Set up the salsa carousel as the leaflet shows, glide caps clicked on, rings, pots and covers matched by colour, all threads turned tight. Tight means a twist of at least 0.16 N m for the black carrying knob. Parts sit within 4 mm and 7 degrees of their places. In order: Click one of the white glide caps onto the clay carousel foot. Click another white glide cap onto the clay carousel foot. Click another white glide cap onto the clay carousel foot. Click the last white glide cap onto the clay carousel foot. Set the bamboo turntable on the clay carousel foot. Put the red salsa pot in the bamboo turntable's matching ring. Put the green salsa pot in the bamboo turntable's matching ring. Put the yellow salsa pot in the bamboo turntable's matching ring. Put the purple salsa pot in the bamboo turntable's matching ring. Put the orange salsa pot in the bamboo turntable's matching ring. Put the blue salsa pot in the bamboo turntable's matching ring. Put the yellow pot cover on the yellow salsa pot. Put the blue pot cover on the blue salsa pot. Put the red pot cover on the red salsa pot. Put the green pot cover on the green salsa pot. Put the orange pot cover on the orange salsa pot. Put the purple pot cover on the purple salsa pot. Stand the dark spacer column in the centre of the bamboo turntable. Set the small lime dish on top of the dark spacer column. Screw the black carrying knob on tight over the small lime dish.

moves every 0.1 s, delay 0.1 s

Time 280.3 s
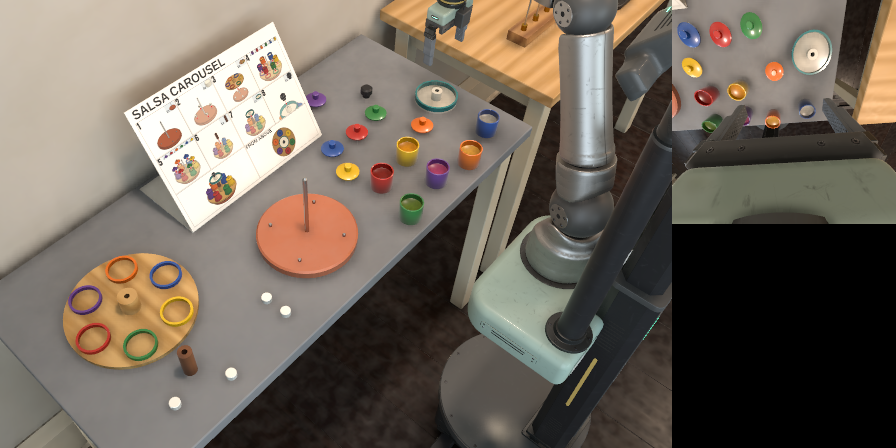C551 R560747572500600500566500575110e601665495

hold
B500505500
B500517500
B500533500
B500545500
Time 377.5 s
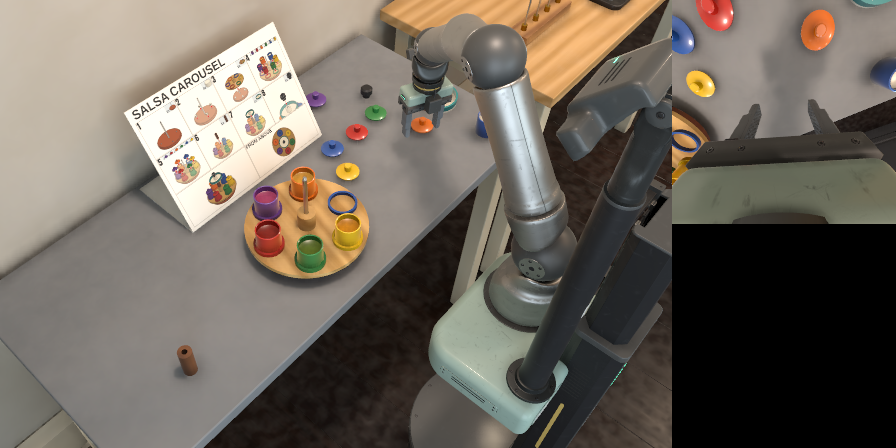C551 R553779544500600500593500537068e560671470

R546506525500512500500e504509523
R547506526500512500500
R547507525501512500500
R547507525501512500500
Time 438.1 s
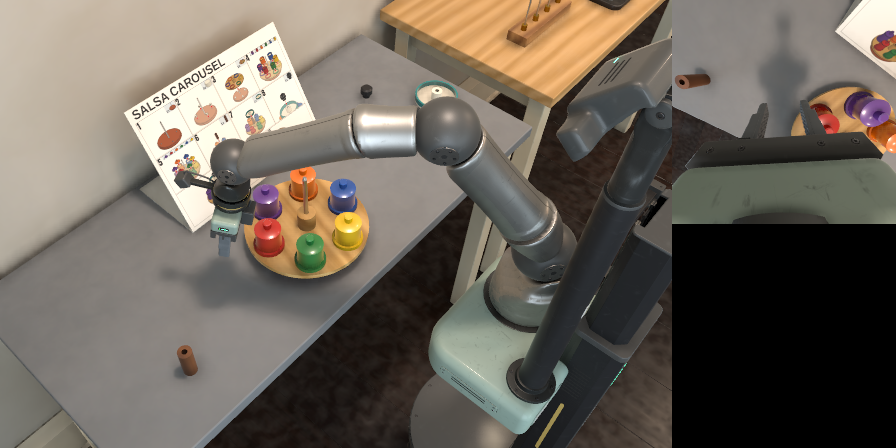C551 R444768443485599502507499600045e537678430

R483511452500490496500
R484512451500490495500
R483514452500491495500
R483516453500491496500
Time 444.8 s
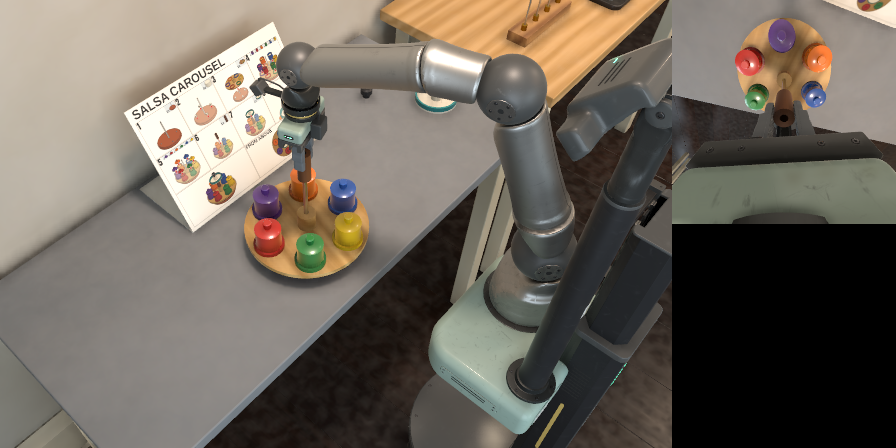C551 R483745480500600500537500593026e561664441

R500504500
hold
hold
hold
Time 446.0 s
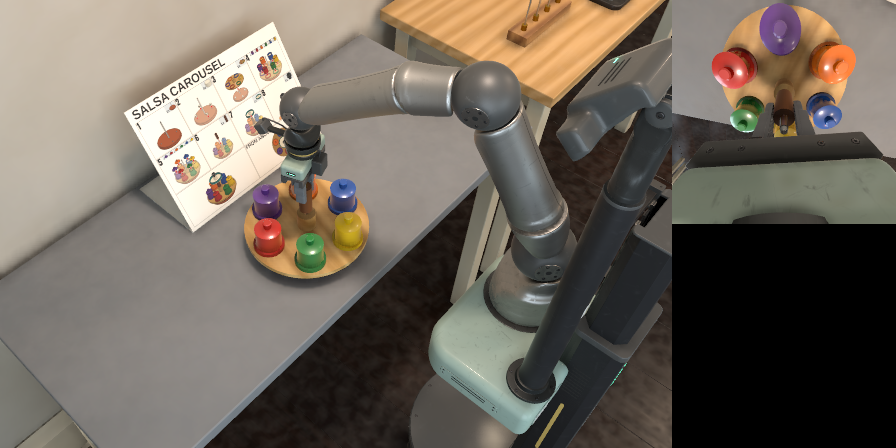C551 R483770480500600500537500593026e552668441

R500505500
hold
hold
R500501500499500500516
hold
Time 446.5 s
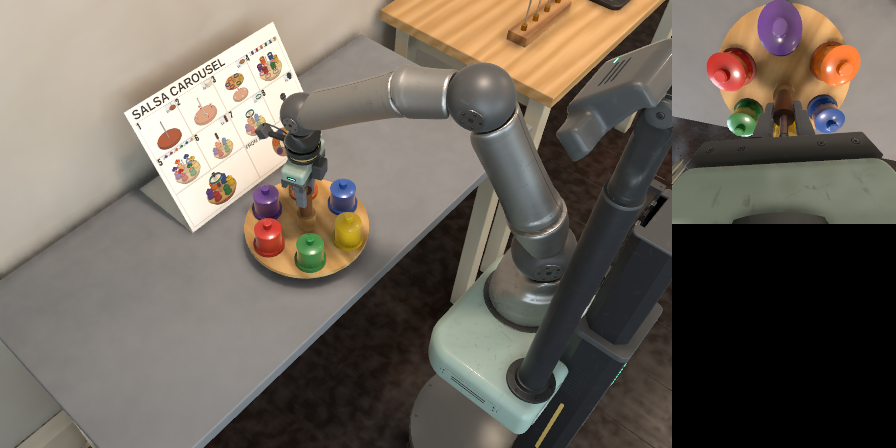C551 R483771480500600500537500593026e552668442

R500501499500500500500
hold
hold
hold
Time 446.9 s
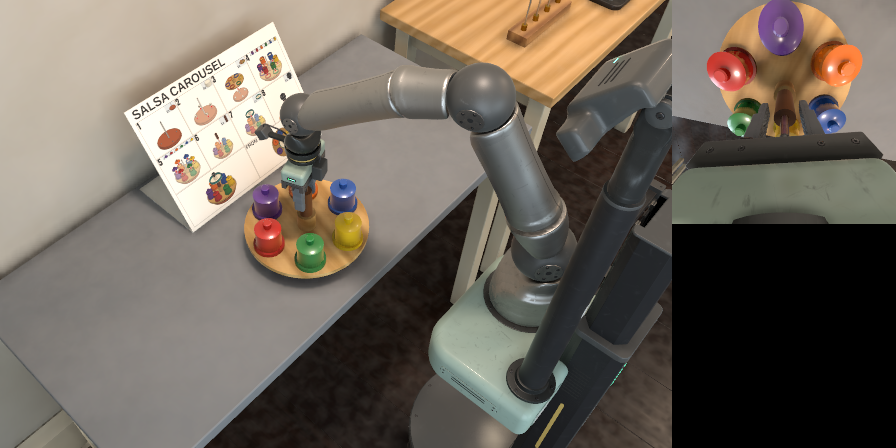C551 R483771480500600500536500593042e552668441

R500490500
R500478500
R501464501
R502454503
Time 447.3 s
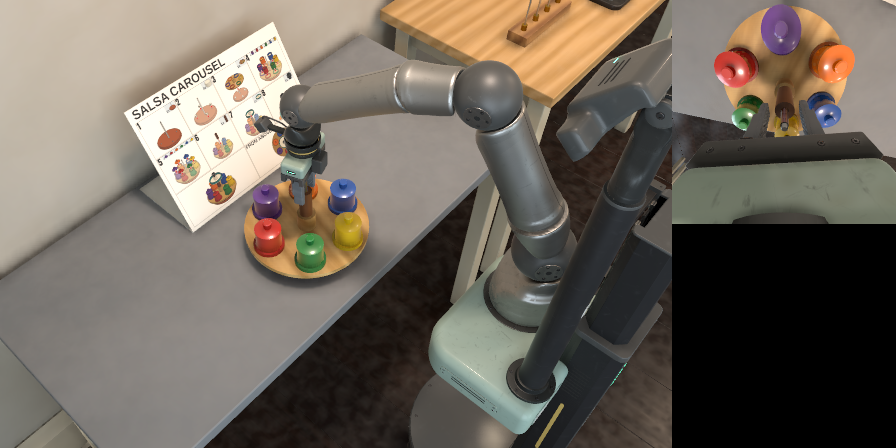C551 R483759480500600500536500593042e556666441

R506451509
R512455517500501500500
R520468528500507500500
R526482537500512499504
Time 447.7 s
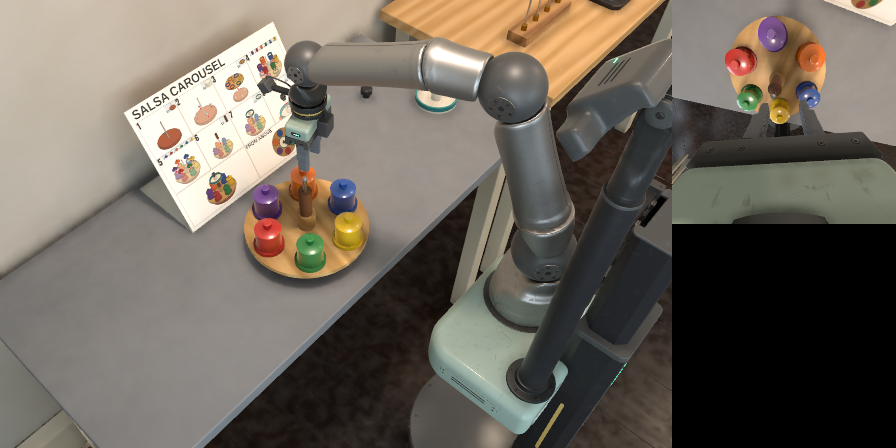C551 R488743488499600500541500591042e564663443

R529495541500513499500
R530504542500511500500
R530509542500510500500
R529512542500509500500
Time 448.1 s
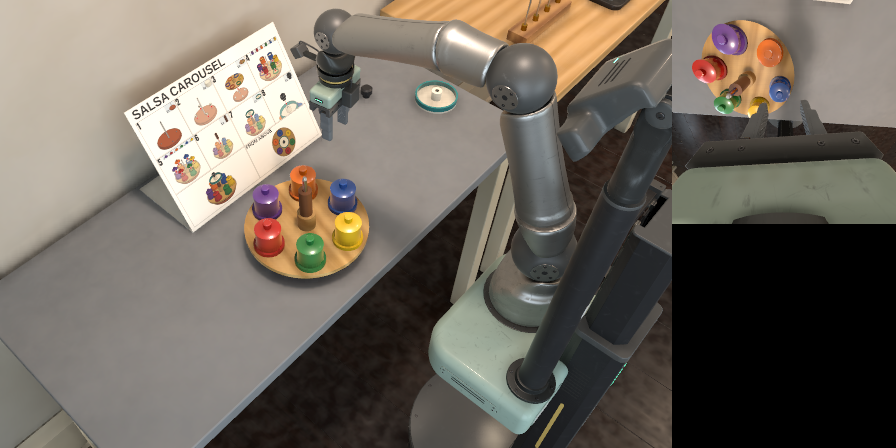C551 R501743506500600500556500583046e566663447

R529514542500509500500e492504510
R530515541501510500500
R528518540501511500500
R529519540500512500500
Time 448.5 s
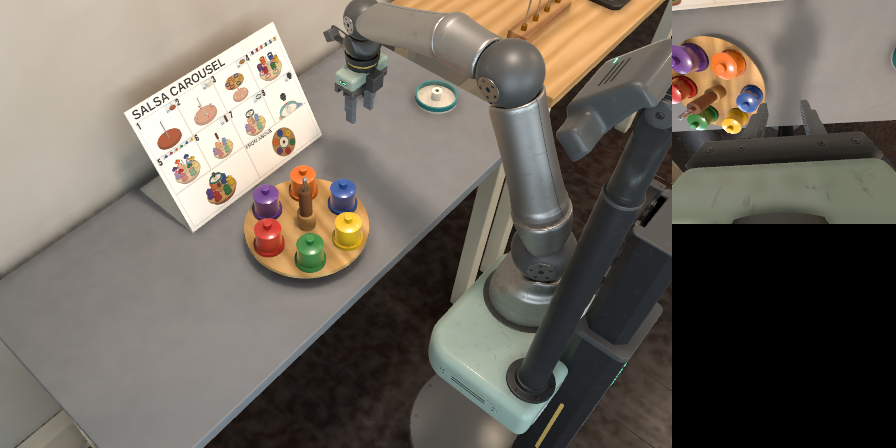C551 R514750525500600500568500573046e562665453

R528520540500511500500
R528521539501510500500
R528521540501510499500
R528521540500510500500
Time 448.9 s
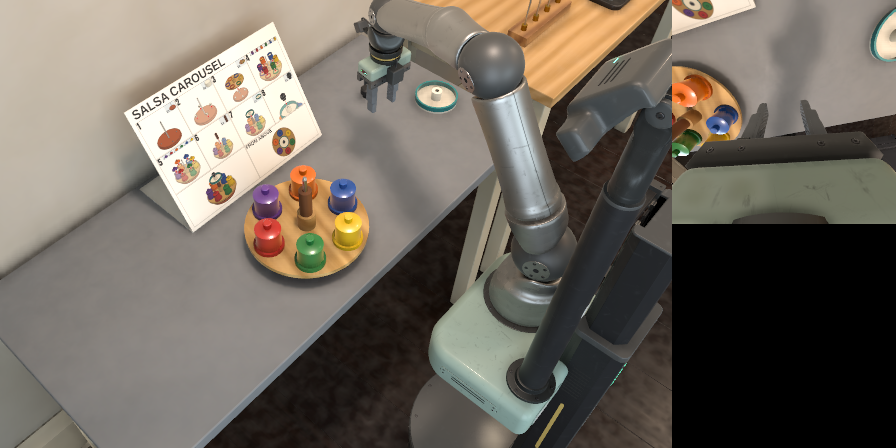C551 R526759543500600500579500561046e556670463

R528522539500510500500
R528521539501510500500
R527521539501510500500
R528521539500510500500e493522533
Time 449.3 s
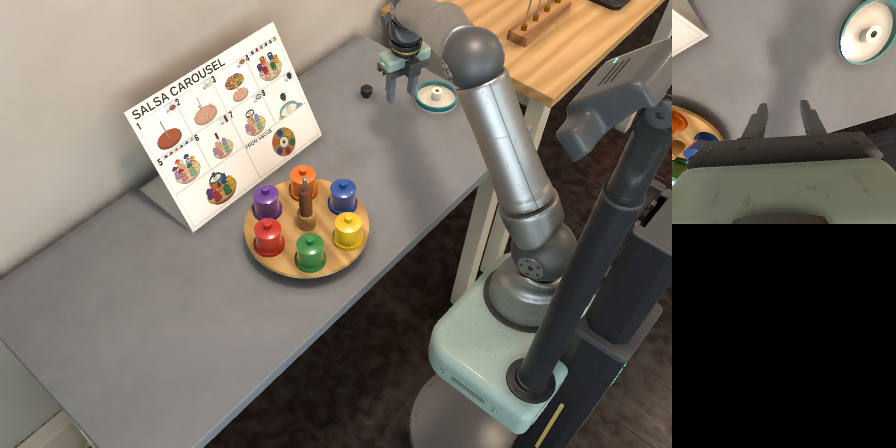C551 R539769560500600500588500548046e553678477

R528521539500509500500
R528522539501509500500
R528522539501510500500
R527521539501510500500
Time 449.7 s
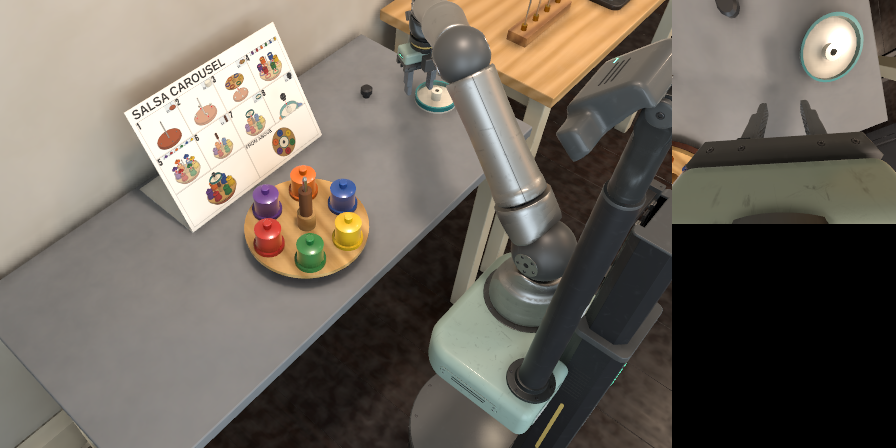C551 R551779578500600500594500534046e553689493

R528521539500510500500
R527520538500509500500
R521516529501507500500
R514511519501505500500
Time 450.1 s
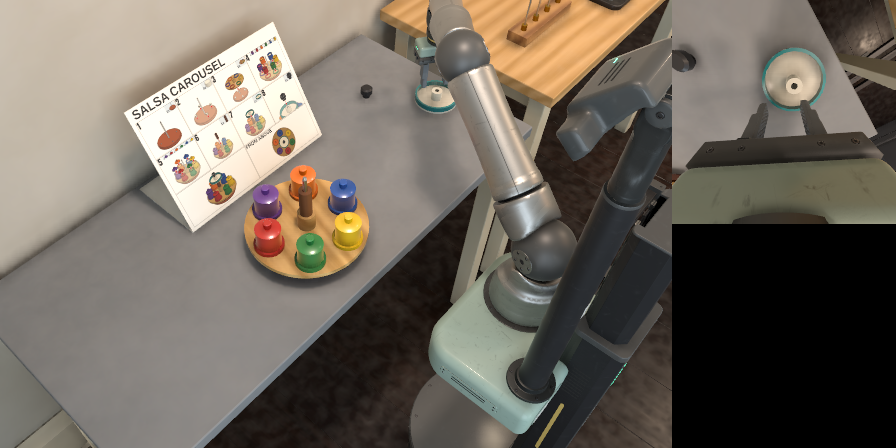C551 R562787594500600499598500521046e557702508

R506505509
R502502503
hold
hold
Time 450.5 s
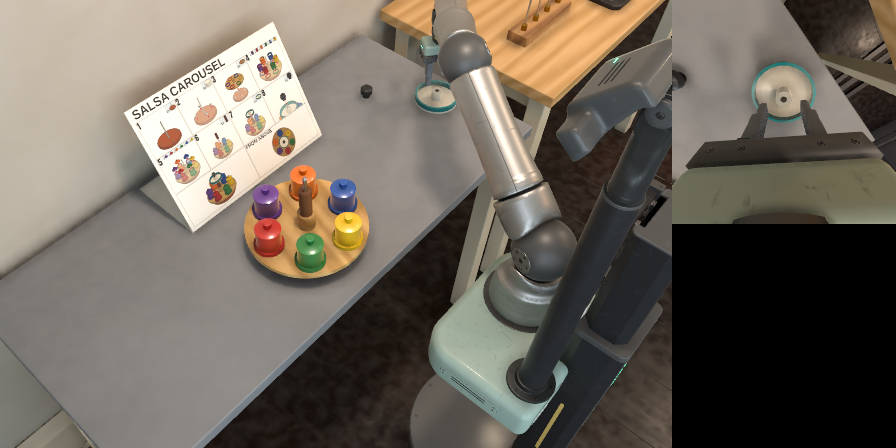C551 R564789596500600500598500519046e559704510

hold
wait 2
R499507500
R499516500
R500522500e495510504
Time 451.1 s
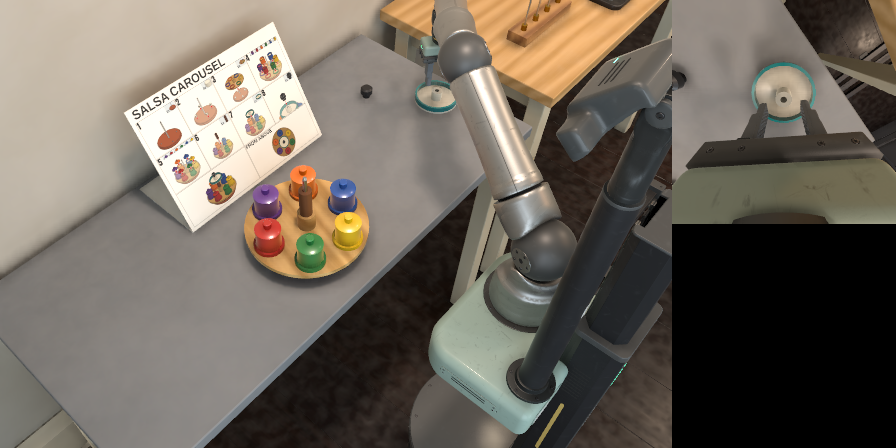C551 R564791596500600500598500519046e558705510

R501524500
R500519500
R500511500
R500505500
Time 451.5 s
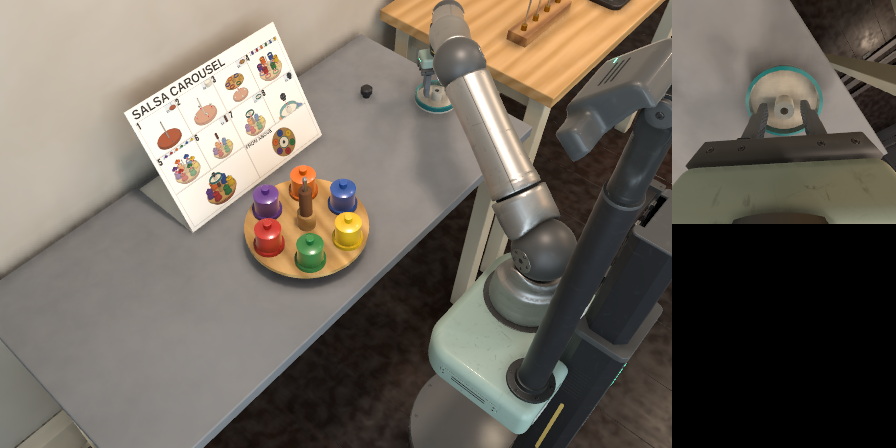C551 R564800596500600500598500519046e557709512

hold
hold
R500499500500501500468
hold
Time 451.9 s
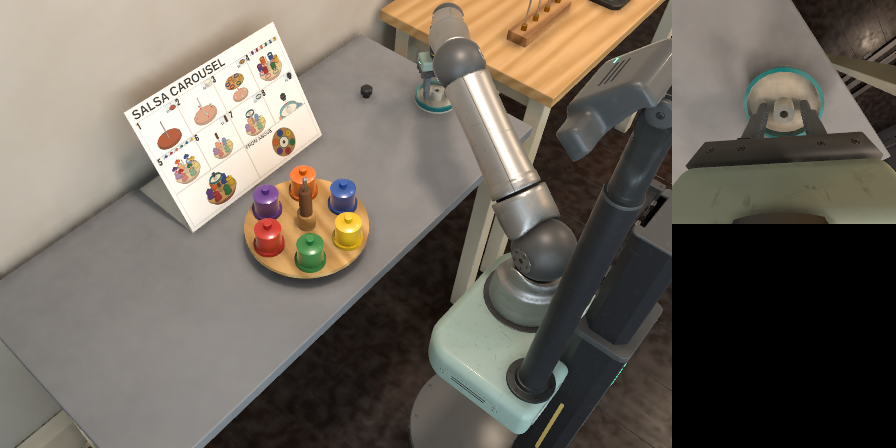C551 R564800596500600500598500519046e557709512

hold
hold
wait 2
R499491499
R497481496500499500500
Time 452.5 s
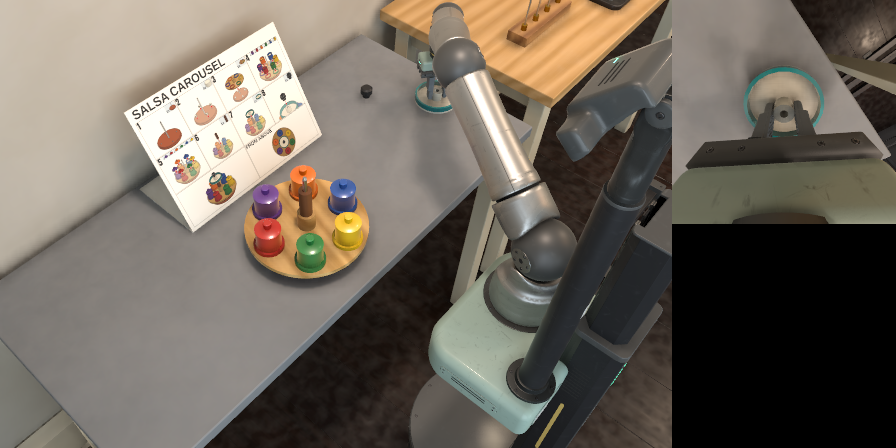C551 R564800596500600500598500518027e557708512

R489475485500496500500
R481474473500493500500
R475475465500491500500
R474477462500490500500
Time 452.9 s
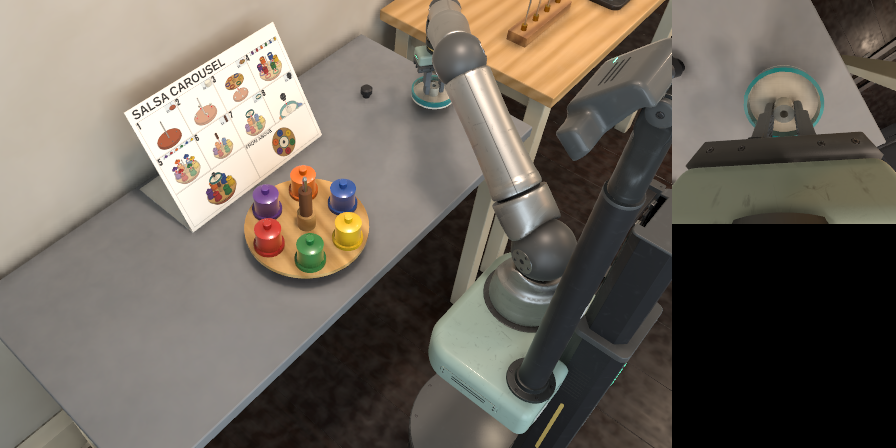C551 R558789588500600500597500526027e554696501

R473478462499490500500e490472465
R472478461499491500500e491474465
R472478461500491500500e495475465
R473478461500490500500
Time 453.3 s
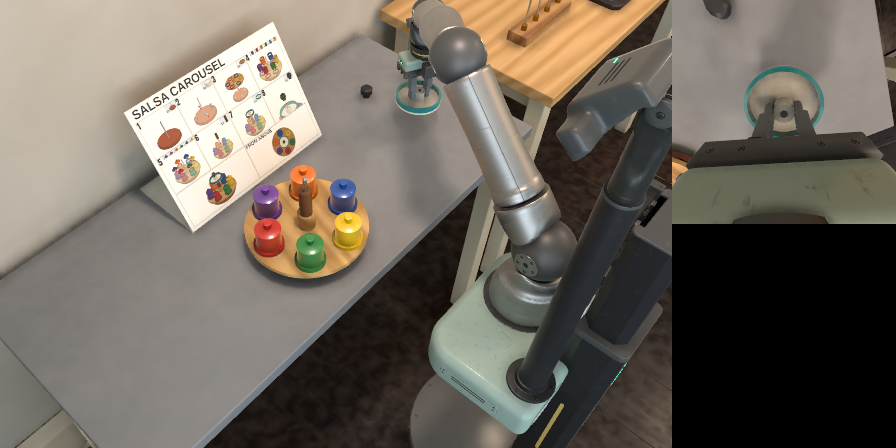C551 R544779568500600501591500541027e551684485

R472478461499490500500
R472478462499490500500
R473478461500490500500
R473478461500491500500
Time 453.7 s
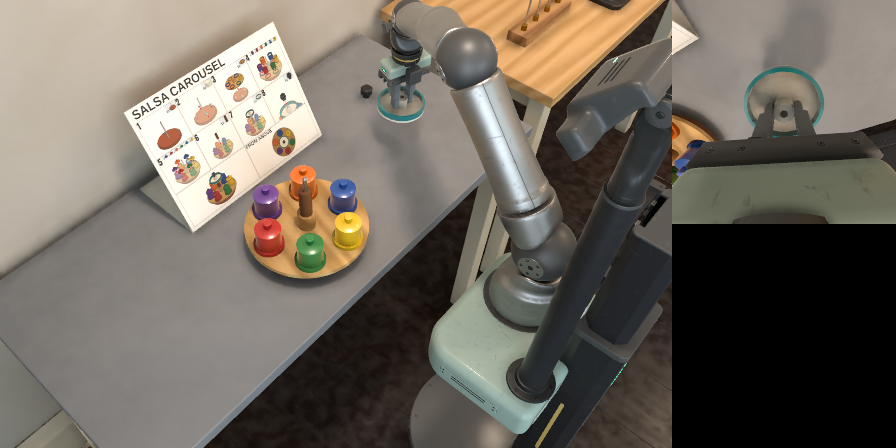C551 R534770553500600500584500554027e553674470

R472479461499490500500
R472479462499490500500
R472478462500490500500
R472478461500490500500
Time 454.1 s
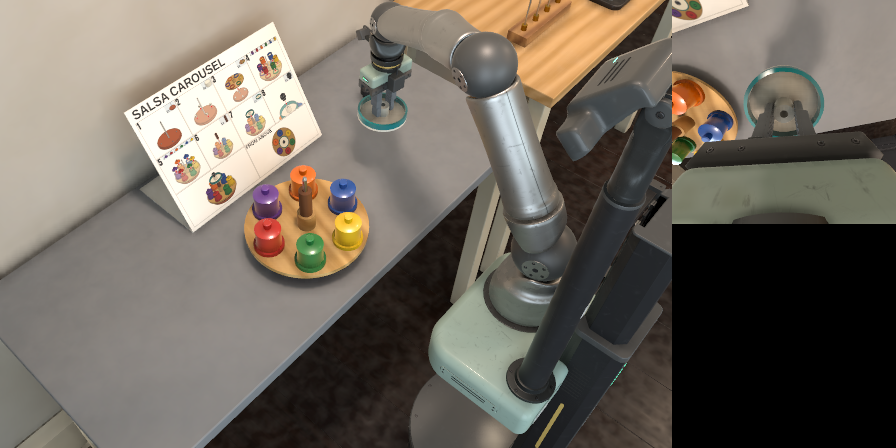C551 R521761536500600500575500566027e558668458

R472480460499489500500
R472482460499488500500
R472484460500489500500e506495482
R471485460500491500500
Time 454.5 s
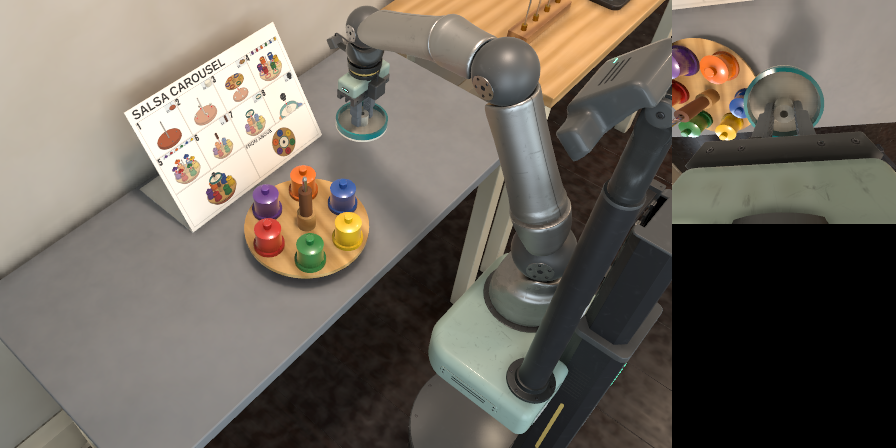C551 R508751515500600500561500579027e563664449

R470487459500491500500
R471488459500491500500
R471490458500491500500
R470491458499490500500
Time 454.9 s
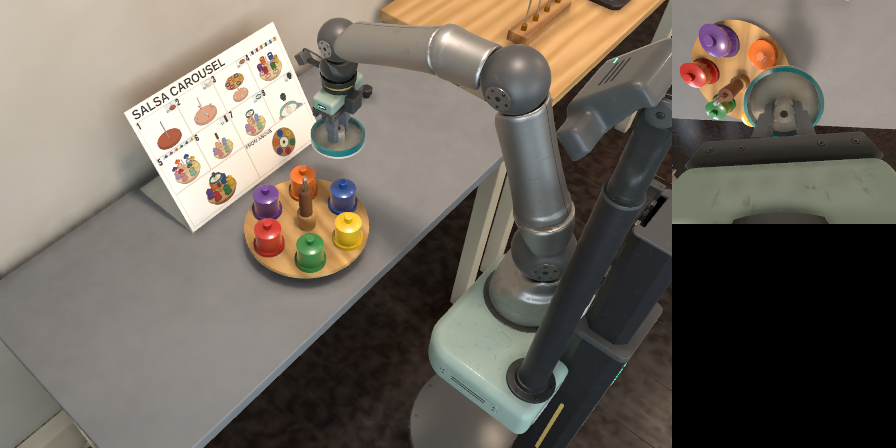C551 R496747499500600501552499586027e564663444

R470493459499489500500
R473496463500489500500
R482505474500493500500
R491513487
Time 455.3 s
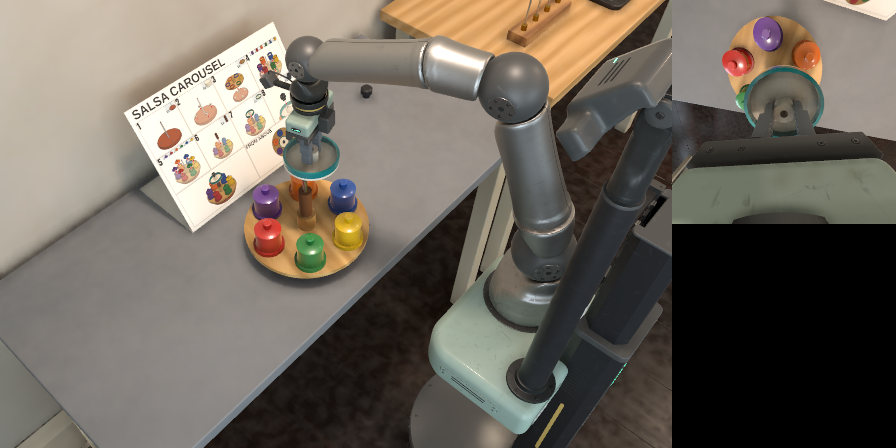C551 R484745482501600500537499593027e561664441

R497510496
hold
hold
hold
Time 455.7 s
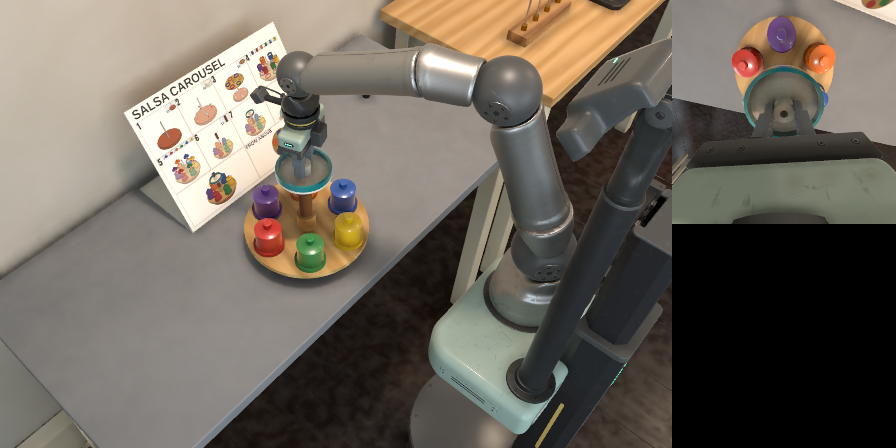C551 R483748480500600500537500593027e560664441

hold
hold
R500500500
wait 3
R500504500
R500509500
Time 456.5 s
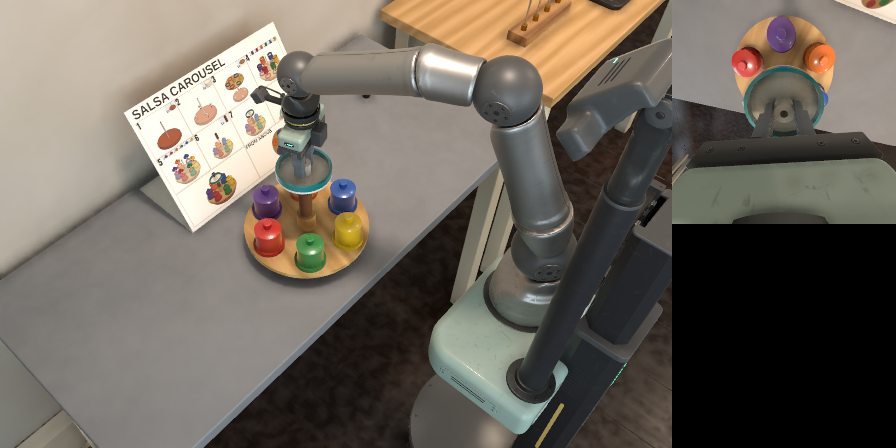C551 R483749480501600500537500593027e560664441

R500509500
R500508500
R501507500
R500506500
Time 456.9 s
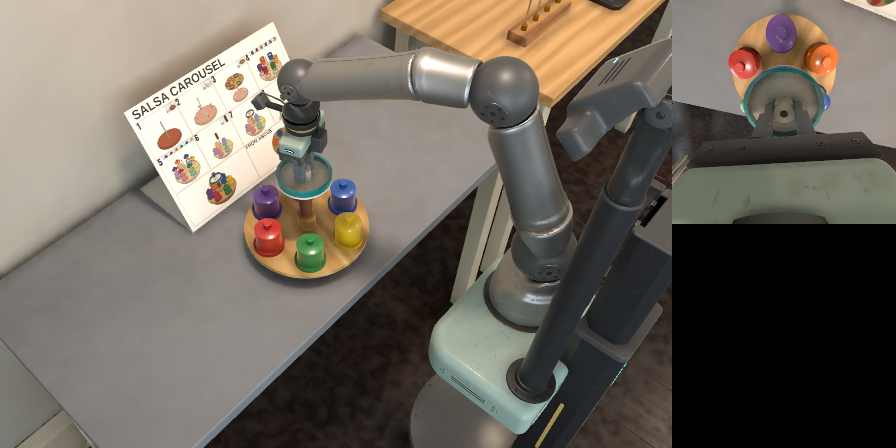C551 R483753480501600500537500593027e559665441

R500503500
R500501500
hold
hold
R500505500
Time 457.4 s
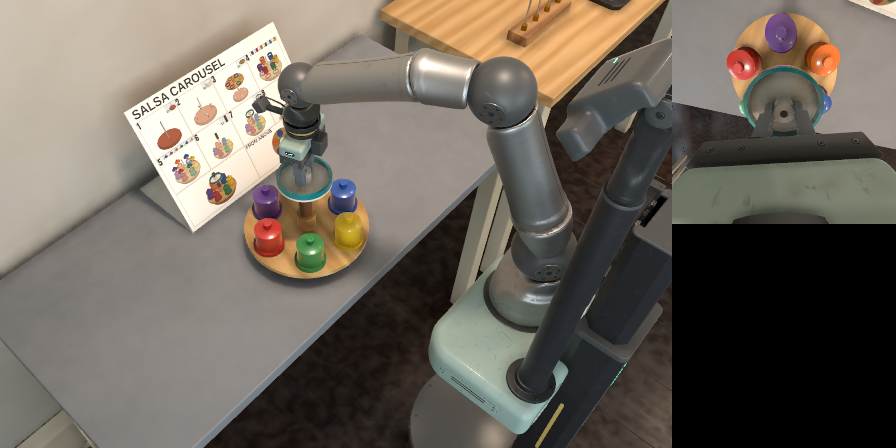C551 R483754480500600500537500593027e559665441

R500510500
R500513500
R500513500
R500510500
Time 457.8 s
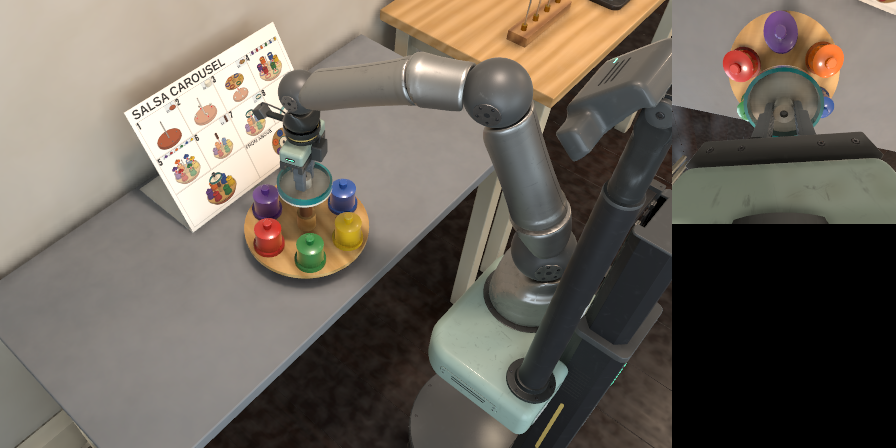C551 R483760480501600500537500593027e557666441

R500506500
R500503500
hold
hold
R500501500500500500515
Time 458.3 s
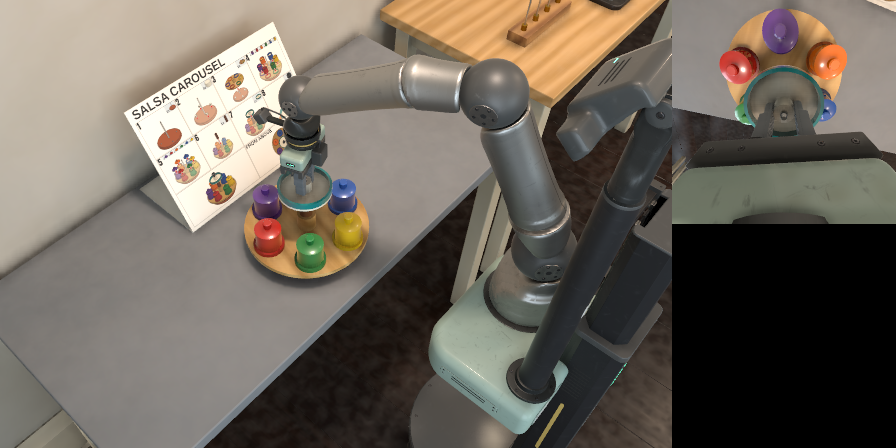C551 R483761480500600500537500593027e556666441

hold
hold
hold
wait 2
R500490500
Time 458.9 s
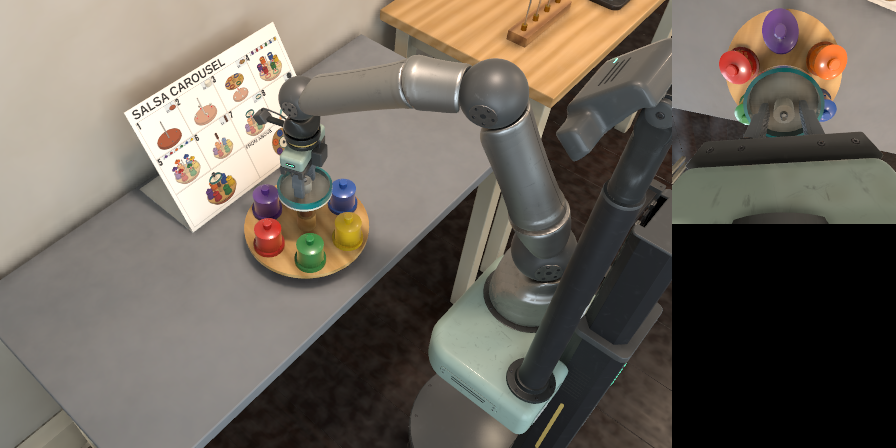C551 R483761480500600500537500593042e556666441

R501477501
R503464507
R504457514500499500500
R507465523500494500500e506498502
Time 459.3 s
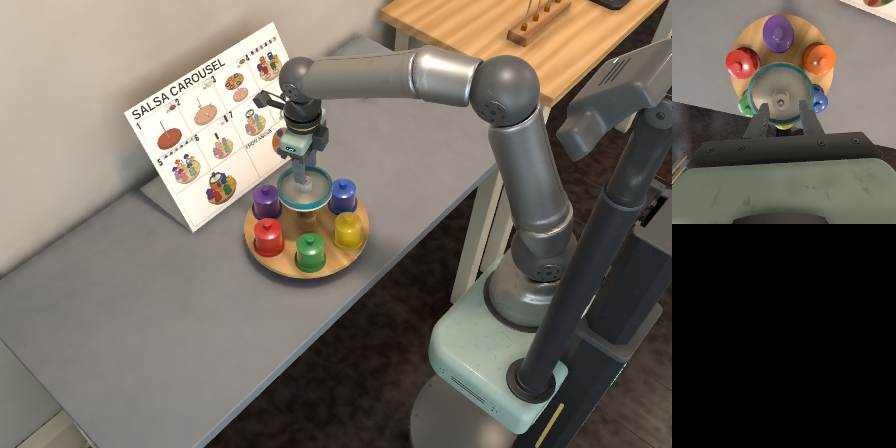C551 R484747483500600500536500593042e561664442

R509478530500489500500
R510490537500485500500
R513498545500483500508
R515502549500482500500
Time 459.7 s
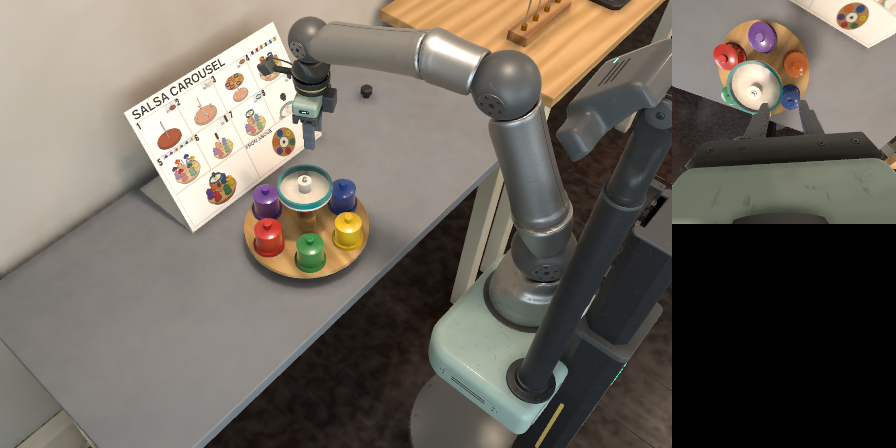C551 R489741500500600500516500599051e560665446

R516504551500482500500
R516506551500483500500
R516508551501483500500
R515511551501483500500
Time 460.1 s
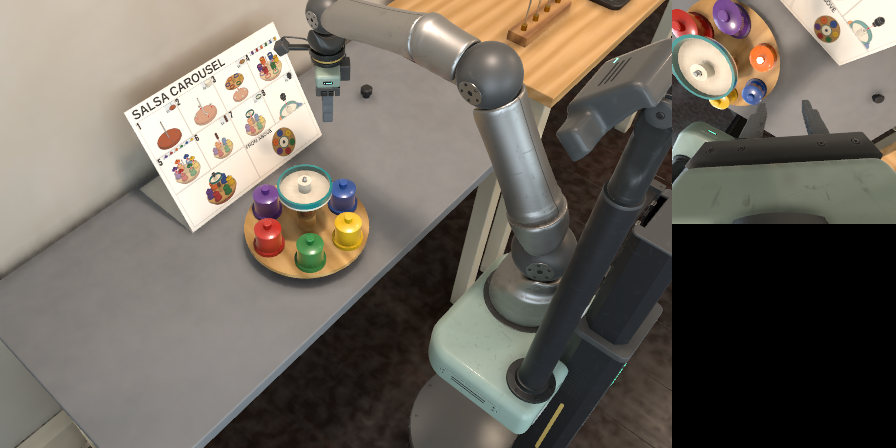C551 R496744525500600500485500599050e555669456

R515514551500483500500
R515517550500483500500
R515519549501484500500
R514522547501484500500
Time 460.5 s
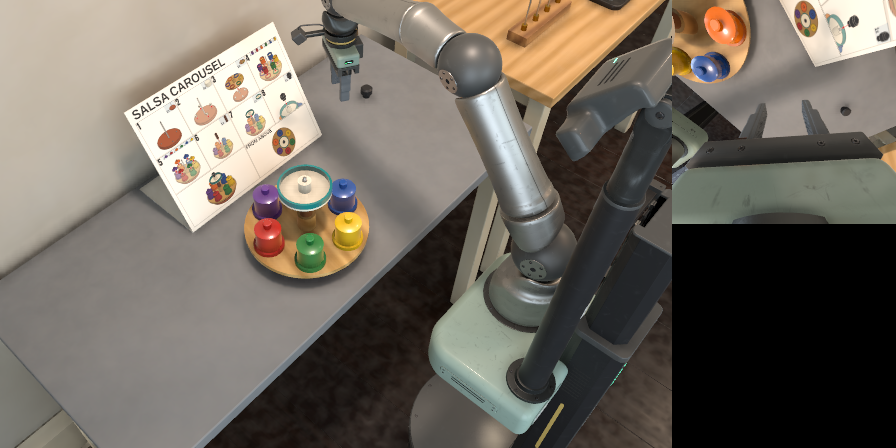C551 R502751545500600500463500593050e550676470

R514525546500484500500e492521532
R514528545500485501500e493523533
R513530543501486501500
R513531542501486500500
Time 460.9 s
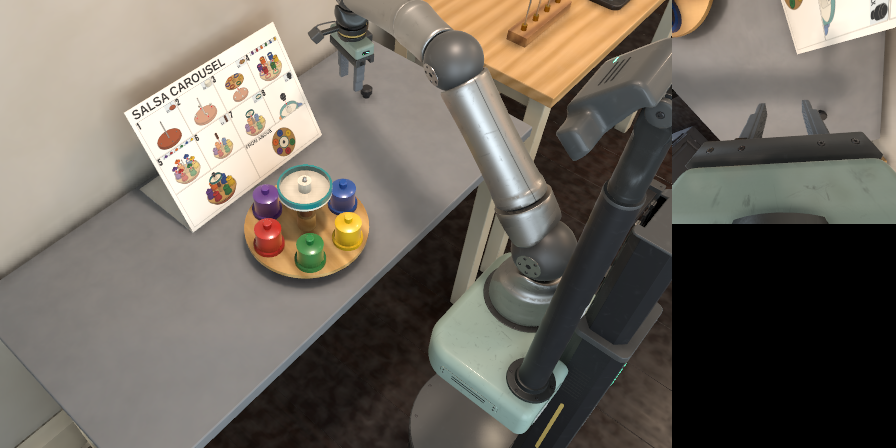C551 R508763565500600500443500582050e548686486

R513531542501486500500
R512532543500486500500
R513532543500486500500
R512532542501486501500
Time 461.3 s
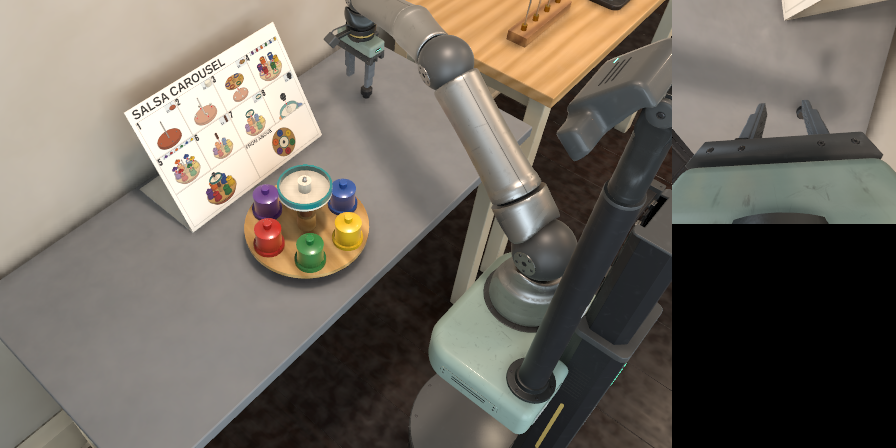C551 R513777584501600499426501567050e548702503

R512530540501486501500
R510524532500489500500
R507517522500493500500
R503508510
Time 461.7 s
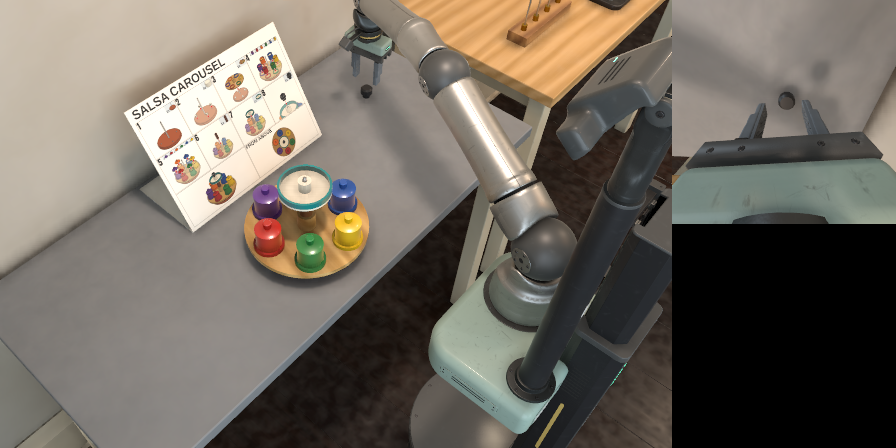C551 R518788598500600499416501554050e552720515

R501503503501499500500
hold
hold
hold
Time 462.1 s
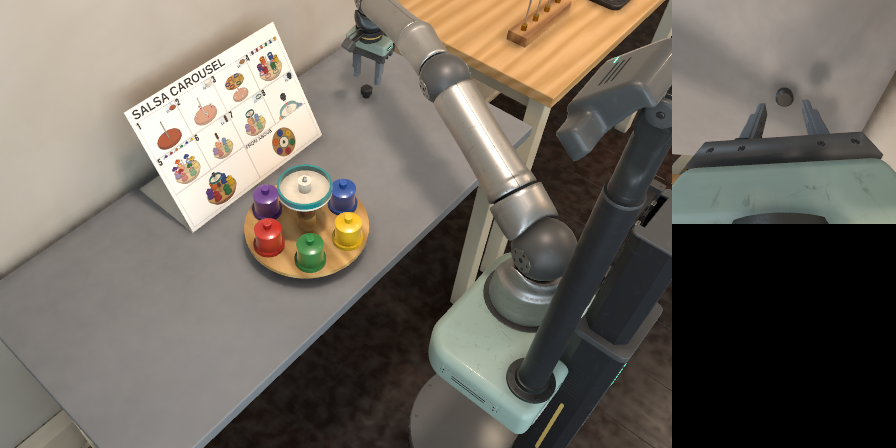C551 R518789599500600500415500553050e552720515

R499499500
hold
hold
hold
R500508500
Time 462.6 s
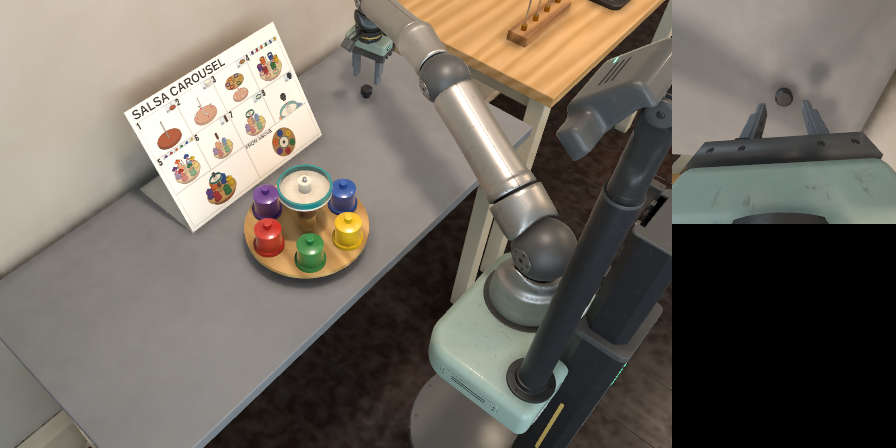C551 R518788599500600500415500553050e552720515

R499516500
R499523500
R499524500
R500520500
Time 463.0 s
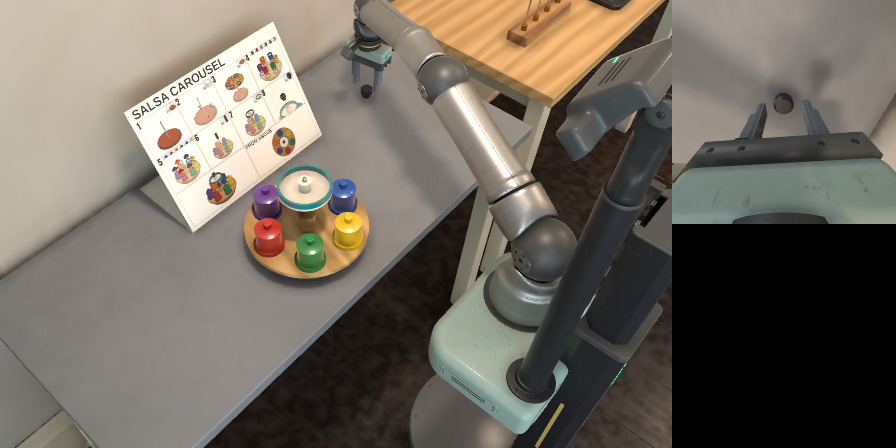C551 R518797599500600500415500553050e551723516

R500512500
R500504500
hold
hold
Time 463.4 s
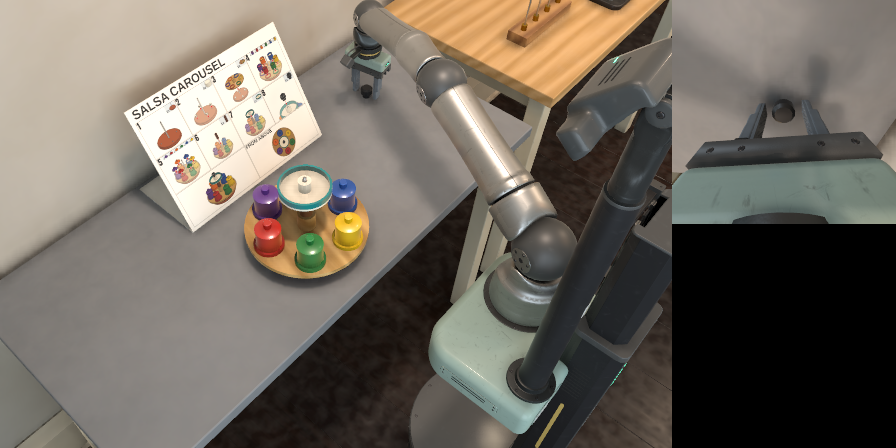C551 R518800599500600500415500553050e551724516

R500500500500500500468
hold
hold
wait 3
R499490499
